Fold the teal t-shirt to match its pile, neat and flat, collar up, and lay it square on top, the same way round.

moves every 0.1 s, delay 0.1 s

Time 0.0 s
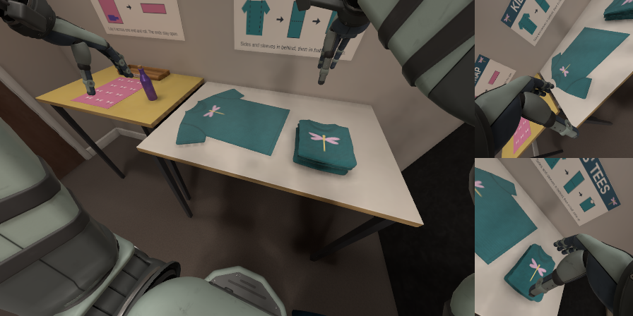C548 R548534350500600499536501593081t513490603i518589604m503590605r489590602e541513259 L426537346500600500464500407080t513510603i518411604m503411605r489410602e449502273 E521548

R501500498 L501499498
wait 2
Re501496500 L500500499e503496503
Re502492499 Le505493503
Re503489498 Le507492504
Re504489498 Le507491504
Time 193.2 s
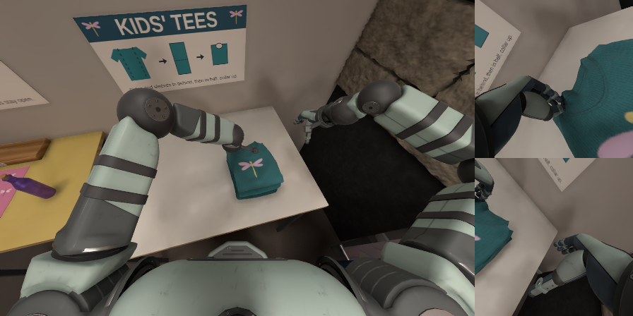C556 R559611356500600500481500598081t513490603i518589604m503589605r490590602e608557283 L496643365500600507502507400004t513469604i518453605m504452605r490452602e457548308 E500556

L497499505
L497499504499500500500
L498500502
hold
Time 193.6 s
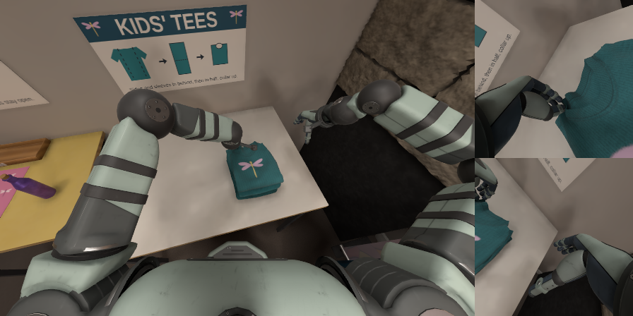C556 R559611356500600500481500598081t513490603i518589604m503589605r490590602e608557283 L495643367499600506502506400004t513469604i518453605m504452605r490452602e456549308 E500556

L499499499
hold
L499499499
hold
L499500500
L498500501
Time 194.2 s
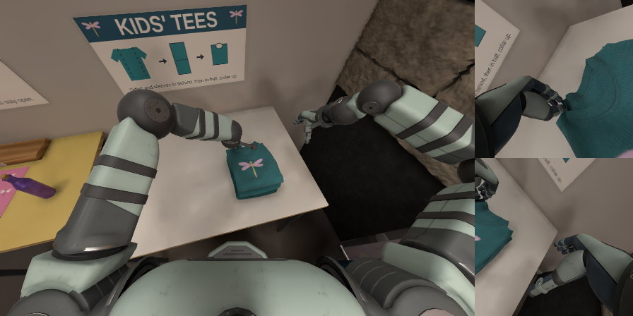C556 R559611356500600500481500598081t513490603i518589604m503589605r490590602e608557283 L495643368499600506502506400004t513469604i518453605m504452605r490452602e456549308 E500556

L497500503
L497500504
L497500504
L497500504
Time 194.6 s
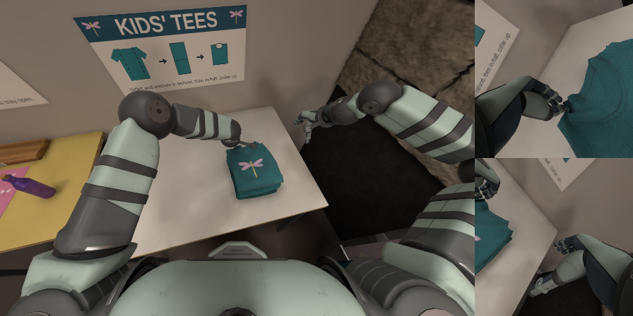C556 R559611356500600500481500598081t513490603i518589604m503589605r490590602e608557283 L494644370499600506502506400004t513469604i518453605m504452605r490452602e456550309 E500556

L497500504
L498500504
L498500503
L498500502
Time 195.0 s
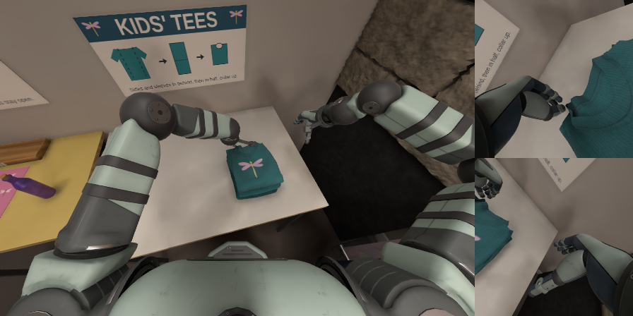C556 R559611356500600500481500598081t513490603i518589604m503589605r490590602e608557283 L494644372499600506502506400004t513469604i518453605m504452605r490452602e456551309 E500556

hold
hold
hold
L498495498i500499500m500499500r500499500
L496491498t500502500i500498500m500498500r500498500
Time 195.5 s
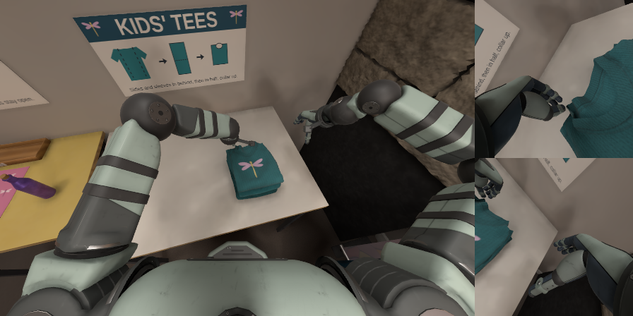C556 R559611356500600500481500598081t513490603i518589604m503589605r490590602e608557283 L493644372499600506502506400004t513469604i518453605m504452605r490452602e456551309 E500556

L495488498
L494488497i500498500
L493486498t500501500m500499500r500499500
L493485498t500502500i500498500m500498500r500498500
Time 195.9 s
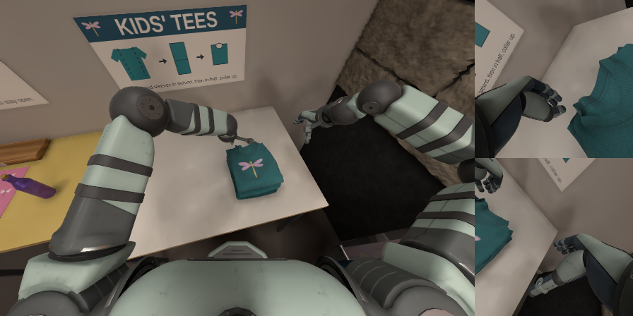C556 R559611356500600500481500598081t513490603i518589604m503589605r490590602e608557283 L492639372499600506502506400008t513471604i518450605m504450605r490450602e454547308 E500556

L492485497t500502500i500498500
L491485497
L489486497t500504500i500496500m500496500r500496500
L489487496t500502500i500498500m500498500r500498500
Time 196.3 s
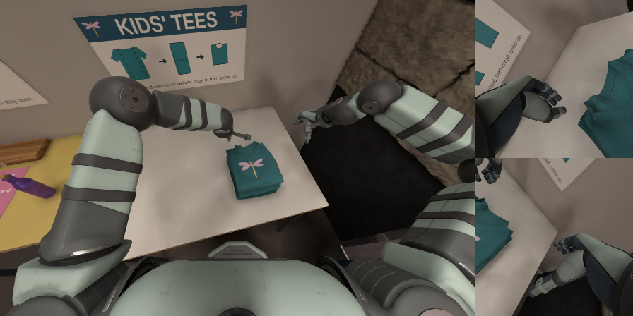C556 R559611356500600500481500598081t513490603i518589604m503589605r490590602e608557283 L489634371499600506502506400011t513473604i518449605m504448605r490448602e451542306 E500556

L488486496499500500500t500505500i500496500m500495500r500495500
L487486495t500502500i500499500m500499500r500499500
L486485493499501500500t500504500i500496500m500496500r500496500
L486485492t500501500i500498500m500499500r500499500
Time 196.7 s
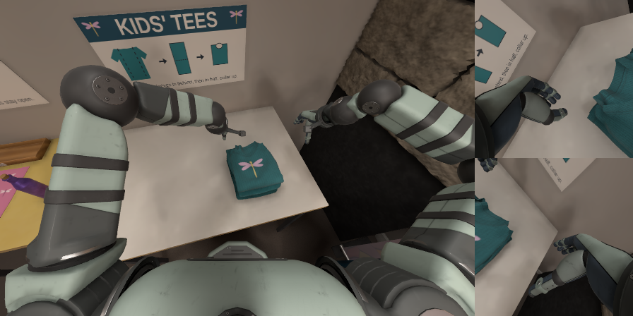C556 R559611356500600500481500598081t513490603i518589604m503589605r490590602e608557283 L483627370499600505502505400019t512477604i518445605m504444605r490444602e446537304 E500556

L485486491t500505500i500495500m500495500r500495500
L485487490499500500500t500502500i500499500m500499500r500499500
L484487489t500504500i500496500m500496500r500496500e482492493
L484487488499500500500t500501500i500499500m500499500r500499500
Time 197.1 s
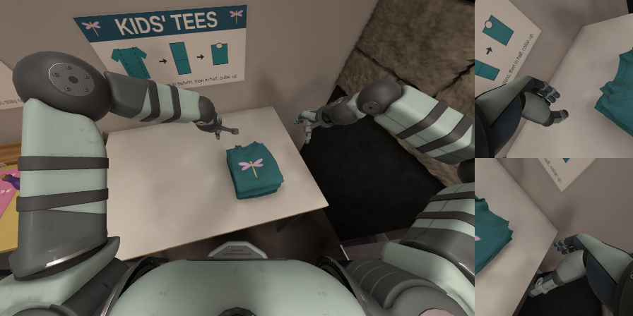C556 R559611356500600500481500598081t513490603i518589604m503589605r490590602e609557283 L478622366499600504501504400026t512480604i518441605m504441605r490441602e440532301 E500556

L484487487t500505500i500495500m500495500r500495500
L483488487499500500500t500502500i500499500m500499500r500499500
L483489486t500504500i500496500m500496500r500496500
L483490485499500499500t500501500i500499500m500499500r500499500
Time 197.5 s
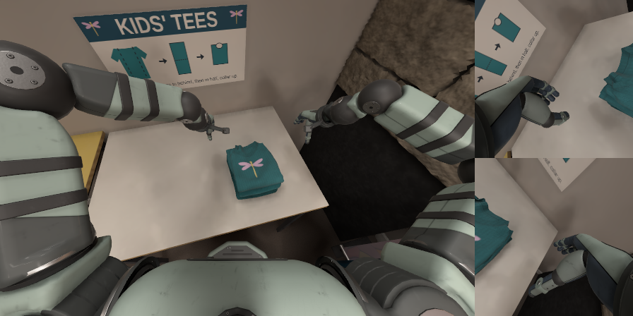C556 R559610356500600500481500598081t513490603i518589604m503589605r490590602e609557283 L471616361499600503501503400033t512484604i518438605m504438605r490437602e432527297 E500556

L483491485t500505500i500496500m500496500r500496500
L483492485499500500500t501501500i500499500m500499500r500499500
L484493485t501504500i500496500m500496500r500496500
L485494485t500501500i500499500m500499500r500499500
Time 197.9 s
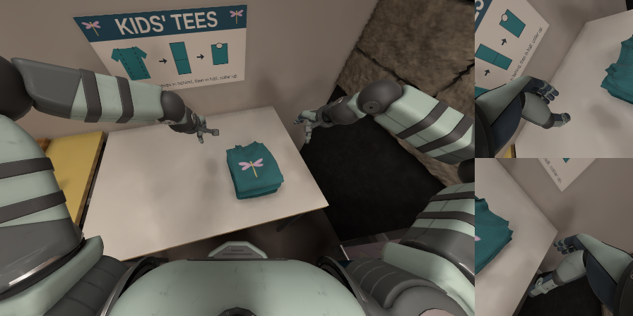C556 R559610356500600500481500598081t513490603i518589604m503589605r490590602e609557283 L464613355500600502500502400039t512487604i518435605m503435605r490434602e425523291 E500556

L485495486t500505500i500496500m500496500r500496500
L486496486499500500500t500501500i500499500m500499500r500499500
L487496487t500504500i500496500m500496500r500496500
L488497489t500501500i500499500m500499500r500499500
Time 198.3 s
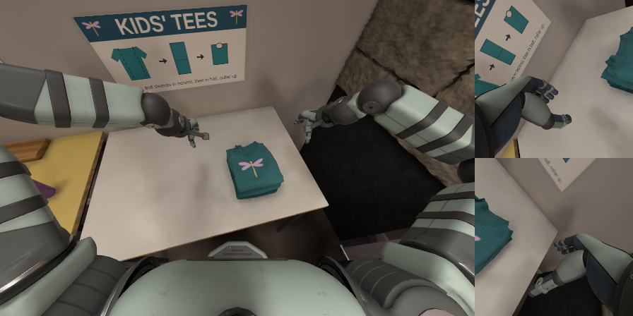C556 R559610356500600500481500598081t513490603i518589604m503589605r490590602e609557283 L458611349500600501500501400045t513490604i518432605m503432605r490431603e419521286 E500556

L489498490t500504500i500496500m500496500r500496500
L491498491499501500500t500507500i500493500m500493500r500493500
L495498494t500510500i500490500m500490500r500490500
L499499497500500500500t500511500i500489500m500489500r500489500
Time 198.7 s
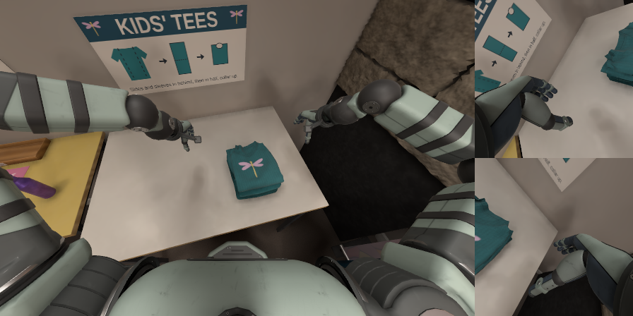C556 R559610356500600500481500598081t513490603i518589604m503589605r490590602e609557283 L454610346500600500500500400057t512495604i518426606m503426605r490425603e414520283 E500556

L500500499t500511500i500490500m500489500r500490499
Lt500510499m500490500r500492500
Li500495499r500494500
Li500497499r500496500
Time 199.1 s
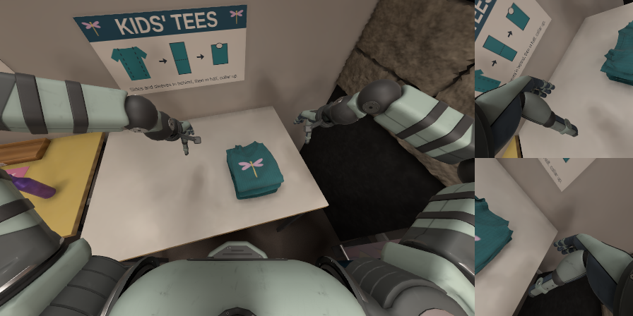C556 R559610356500600500481500598081t513490603i518589604m503589605r490590602e609557283 L454610346500600500500500400080t512508604i518414605m503412606r490413602e413520282 E500556

hold
hold
hold
hold
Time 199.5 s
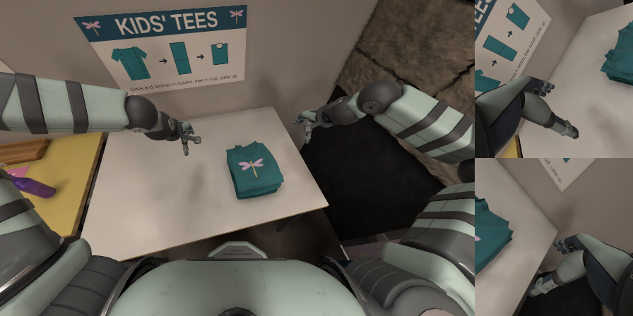C556 R559610356500600500481500598081t513490603i518589604m503589605r490590602e609557283 L454610346500600500500500400080t512510603i518412605m503411605r489410602e414520282 E500556

hold
hold
hold
hold
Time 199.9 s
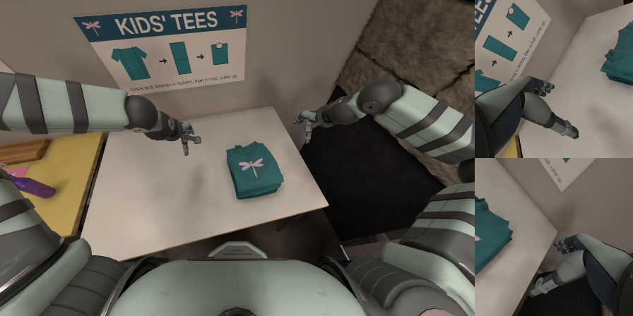C556 R559610356500600500481500598081t513490603i518589604m503589605r490590602e609557283 L454610346500600500500500400080t512510603i518412605m503411605r489410602e414520282 E500556

done
